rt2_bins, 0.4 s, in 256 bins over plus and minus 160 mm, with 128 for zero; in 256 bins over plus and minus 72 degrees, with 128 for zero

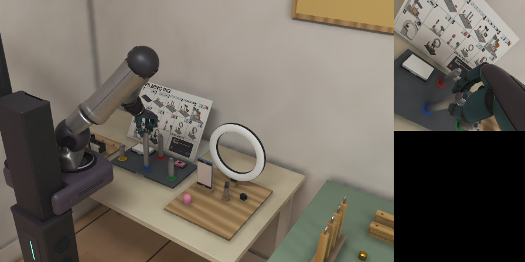R 465 51 936, -1 -1 -100, 100 5 -1, 20, tips 16 28 125, 23 62 126, 6 64 126, -10 40 66, -22 39 59. Base. Camera -679 -1016 1781, 72 50 -47, 58 -81 2

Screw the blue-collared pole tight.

0 128 128 128 128 128 116 249 129 143 124 127 122 126 128 123 125 128 128 126 129 128 125 128 128 128
